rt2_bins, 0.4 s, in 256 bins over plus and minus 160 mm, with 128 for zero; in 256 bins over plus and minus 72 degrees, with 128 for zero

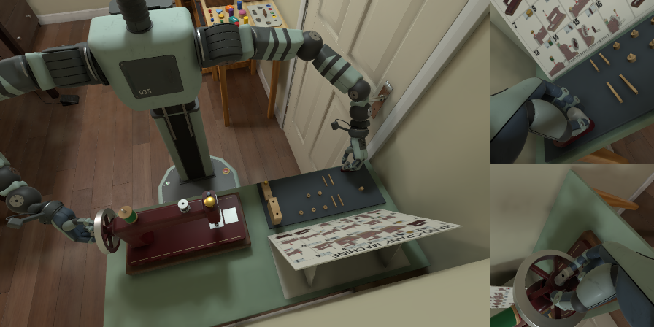R 458 -226 182, 28 95 11, 46 -3 -89, 24, tips 13 14 104, 13 65 105, 5 36 62, -8 34 55. L 358 599 52, 4 -25 -97, -99 -15 0, 11, tips 13 -27 104, 20 -49 105, 5 -52 105, -8 -34 52. Base. Camera 750 114 849, -52 12 -85, 24 97 0

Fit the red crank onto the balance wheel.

0 128 128 128 128 128 128 179 128 128 128 128 128 128 128 128 128 128 128 128 128 127 133 128 128 128 255 128 128 128 128 127 129 128 127 128 128 128 126 128 128 128
